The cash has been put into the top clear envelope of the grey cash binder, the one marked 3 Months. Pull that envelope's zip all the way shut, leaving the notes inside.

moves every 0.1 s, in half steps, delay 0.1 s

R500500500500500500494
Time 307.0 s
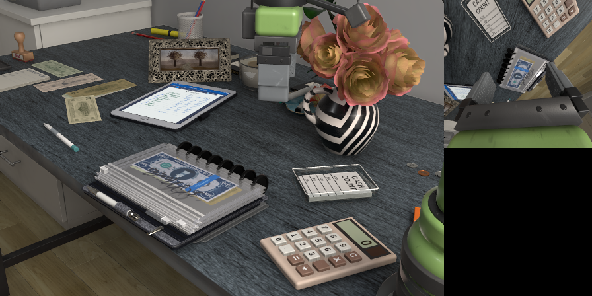C525 R520566436500600500482500402094

R494502501500502502500
R483504504499506504477
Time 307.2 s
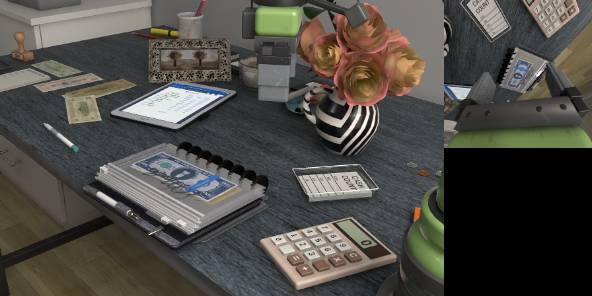C525 R520566436500600500482500402088

R460512508498512512500
R435520512497520520476
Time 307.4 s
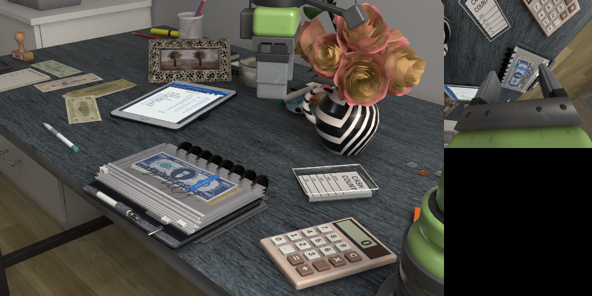C525 R518566436499600500480500402071

R408528516496530528500
R388534519495538534473
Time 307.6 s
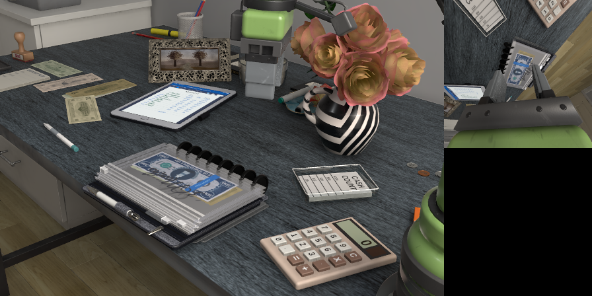C525 R513568437493600499475498403047

R377540524494542538500
R371544525494544542474
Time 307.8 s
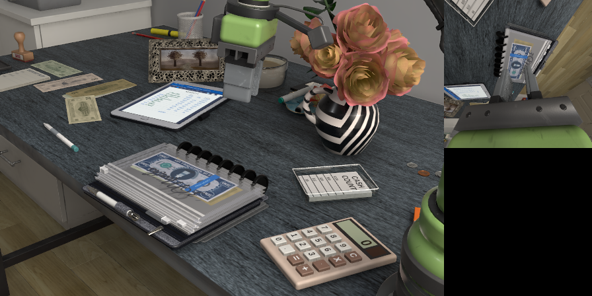C525 R505570438485599499465494406023

R373546525493546543500
R375548525493548543500
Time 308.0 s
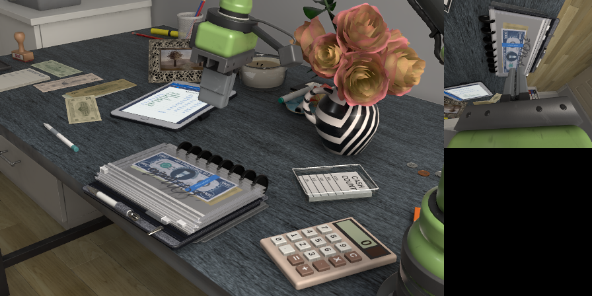C525 R495574440474597500456488411000

R377550526493548543500
R381552526493548543500
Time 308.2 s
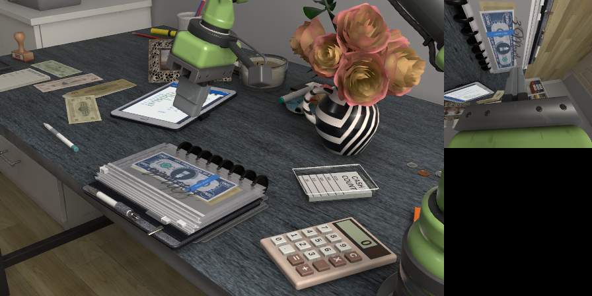C525 R485578442463593502447481418000

R385552525493548543500
R391554526493548543500
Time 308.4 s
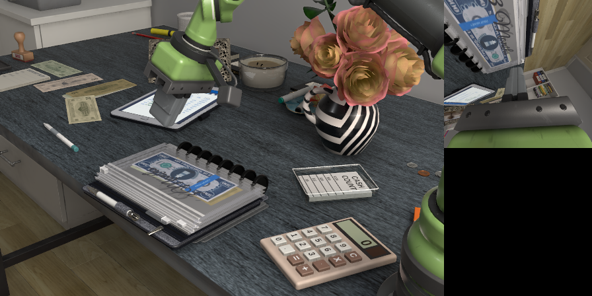C525 R476582444454588505439472425000

R399552523494546542500
R410550523494542540500
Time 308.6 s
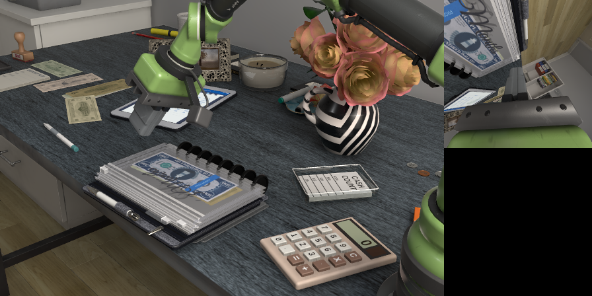C525 R467586446445583510434464434000

R429542517495534532500
R449532515496526524500
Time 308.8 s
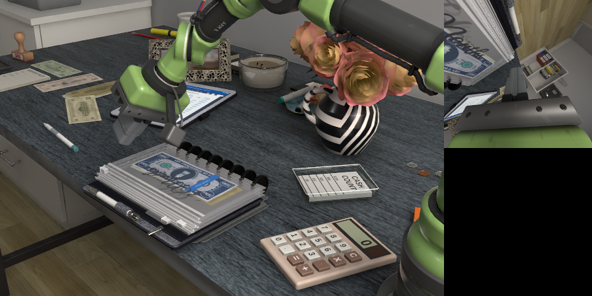C525 R460590447438577515431456442000

R468520509498518516500
hold
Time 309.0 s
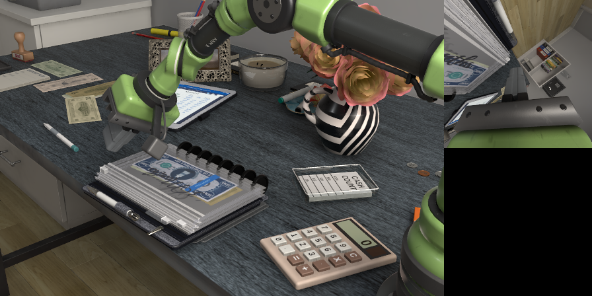C525 R456592448434573519430451448000

R494504501501504504500
R498502500
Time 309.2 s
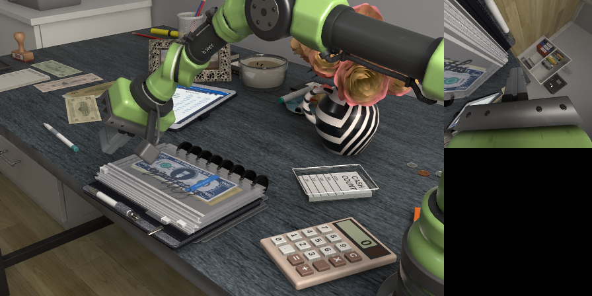C525 R455593449433572520430449450000

R500500500
hold
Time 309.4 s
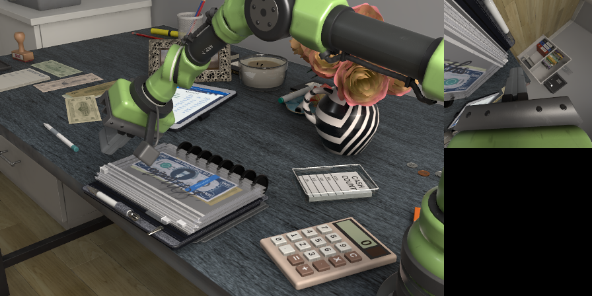C525 R455593449433571521430449450000

hold
R495504503500502502500
R489510508499504504500
R479524515498510510500
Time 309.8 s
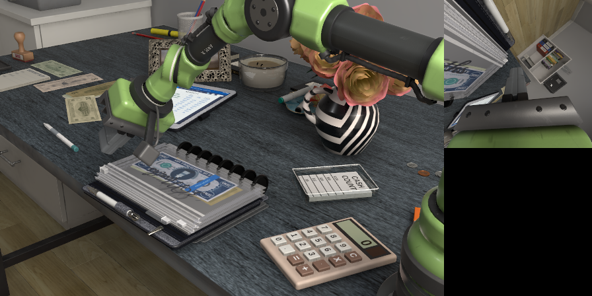C525 R455593449433571521430449450000

R473538520498516516500
R475546520497518518500
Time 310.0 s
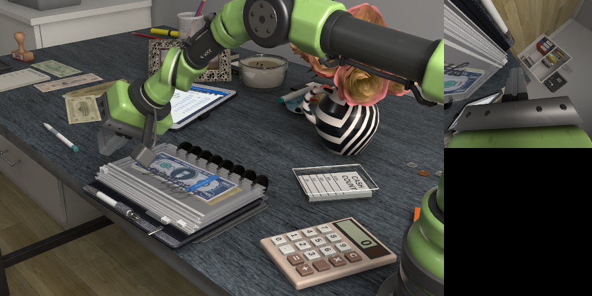C525 R453594450432570522430448451000

R481542515498516516500
R491534509
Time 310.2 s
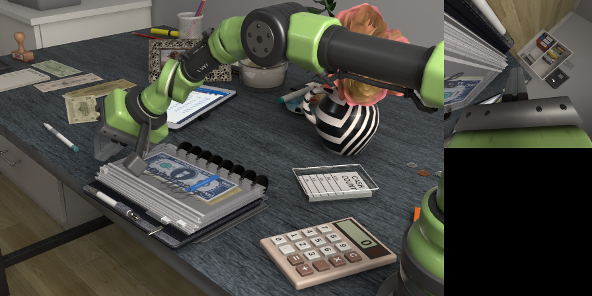C525 R451598451430567524431444455000

R497528504499506506500
R505522497500502502500
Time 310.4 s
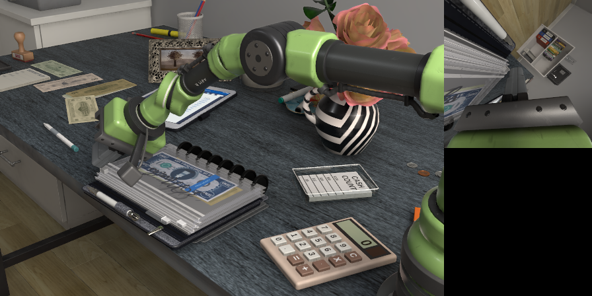C525 R450601452429565527431441458000

R512514490498498500500
R514508486498496498500
